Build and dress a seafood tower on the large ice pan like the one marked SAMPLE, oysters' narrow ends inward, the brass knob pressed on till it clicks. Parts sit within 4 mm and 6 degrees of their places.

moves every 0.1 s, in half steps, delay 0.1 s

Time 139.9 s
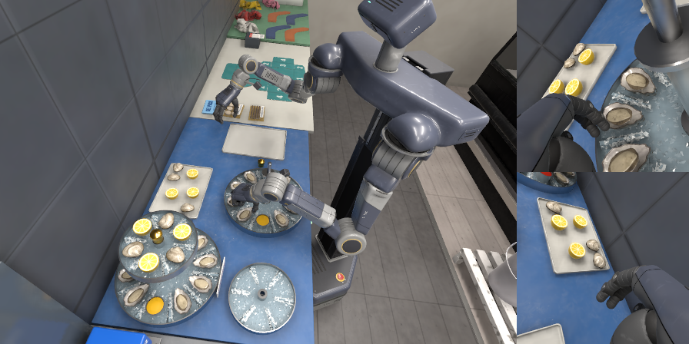C547 R483678496500600500422500438058t515510624i524583625m506583625r490540566l479539560e565665535 L507702397500600500576500435056t515489625i523418626m506418625r490460567l478461560e589688359

L497498493500502500500
hold
hold
L504498489500498500500
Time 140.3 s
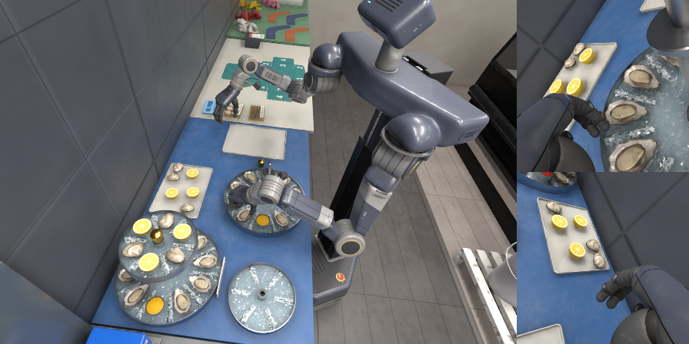C547 R483678495500600500422500438058t515510624i524583625m506583625r490540566l479539560e565665535 L505702395500600500574500433056t515489625i523418626m506418625r490460567l478461560e587687357

L508496473500494500500t500496500i500504500m500504500
L514492450502488500500t500495500i500505500m500505500
L519490428500484500500t500495500i500505500m500505500
L523488409500480500500t500500499i500501500m500501500
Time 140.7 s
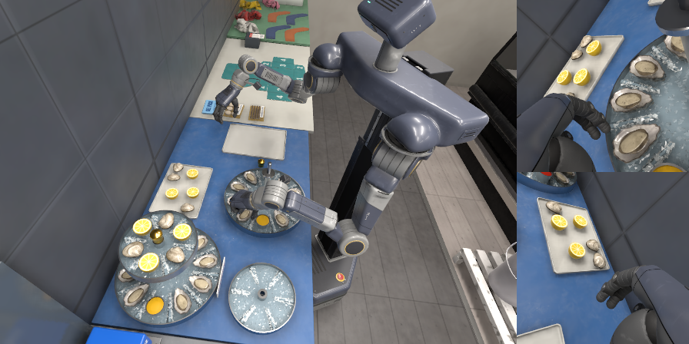C547 R483678496500600500422500438058t515510624i524583625m506583625r490540566l479539560e565665535 L506701389500600500577500436050t515486625i523421626m506421625r490460567l478461560e590688357

L525490399500478500500t501488498i500507499m500506499r500500498l501500499
L525494395500478500500t500498500i500501500m500502500r500500499
L525498395500478500500t500489499i500506499m500506499r500500499e522502494
L525502395498476500500t499504501i500498500m500499500r500500501
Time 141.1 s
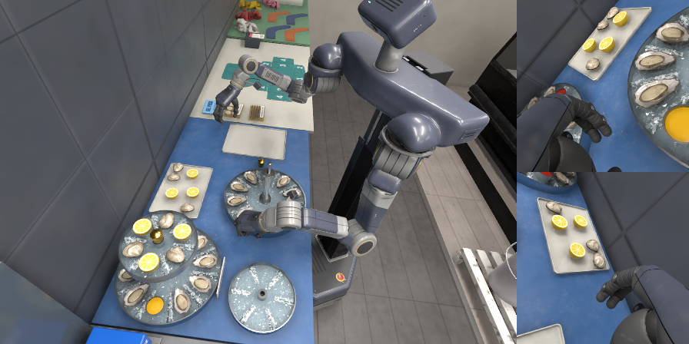C547 R483678495500600500422500438058t515510624i524583625m506583625r490540566l479539560e565665535 L512699364500600500588500452038t516479624i523426625m506426625r490460565l479461559e596689359

L525506395498476500500l500500501
L525510397500476500500
L525514399500478500500t500502500
L523516405498480500500
